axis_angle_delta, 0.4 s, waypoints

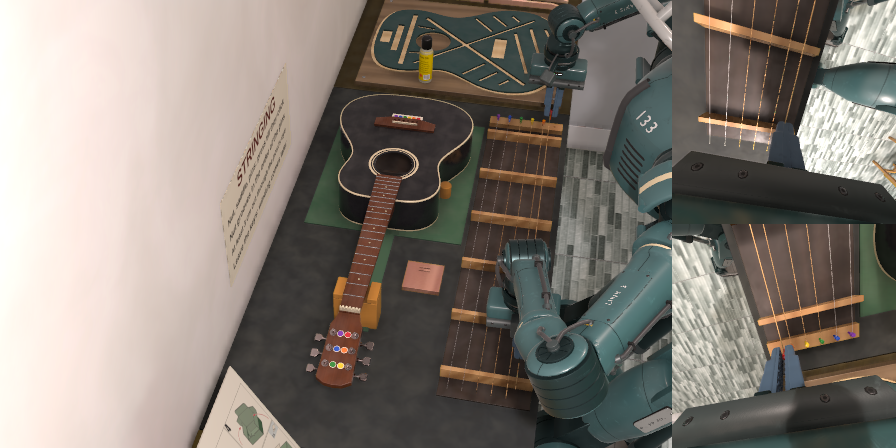R 252 -451 770, 2 1 -100, 100 -1 2, 5. L 254 217 773, -6 0 -100, -100 1 6, 0. Base. Camera 284 1339 2086, 17 -71 -69, -98 -22 -2

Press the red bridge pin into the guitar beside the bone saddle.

right position: 12.3 5.8 8.4; gripper: 0.0
left position: 10.6 5.8 9.5; rotation: 0.79 -0.48 0.38 1.4
base: 0.0 0.0 0.0
